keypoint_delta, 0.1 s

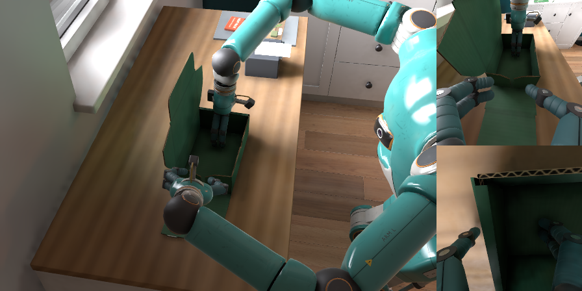R 3 931 999, -4 100 3, -23 2 -97, 99, tips 0 -59 146, 12 57 147, -12 58 147. L -58 830 726, 6 53 85, 99 10 -14, 48, tips 0 34 134, 12 -31 132, -12 -30 131. Base. Camera 951, -1 71 71, 100 1 0

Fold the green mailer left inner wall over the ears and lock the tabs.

R499511496504495514501506506t500500500i500505501m500500500 L483500497508528468536516492t500495496i500503499m500504499 B500500500
